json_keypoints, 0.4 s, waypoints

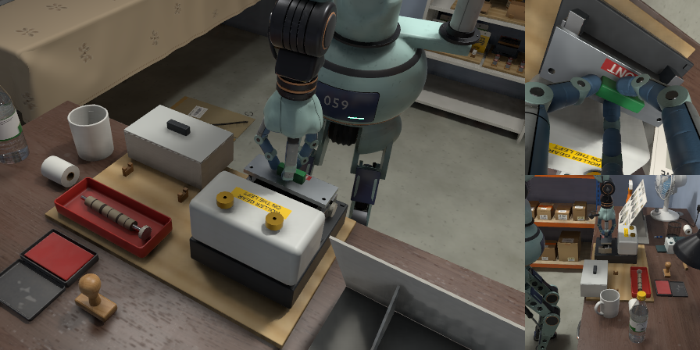R 394 -49 141, 0 -1 -100, 21 98 0, 16, tips 0 -21 145, 12 6 146, -12 6 146. Base. Camera 997 74 648, -73 -20 -65, -30 95 5
{"arm": {"points": [393.7, -48.3, 260.9, 390.6, -66.5, 141.0, 397.9, -31.5, 140.8], "thumb": [0.0, -20.8, 144.9], "index": [12.0, 6.1, 145.9], "middle": [-12.0, 6.0, 145.5]}, "base": [0.0, 0.0, 0.000]}

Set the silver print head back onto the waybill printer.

{"arm": {"points": [393.1, -49.2, 258.3, 391.5, -60.3, 138.4, 395.8, -39.6, 138.3], "thumb": [0.0, -9.2, 139.7], "index": [-11.0, -2.1, 131.9], "middle": [9.9, -1.1, 132.6]}, "base": [0.0, 0.2, 0.000]}
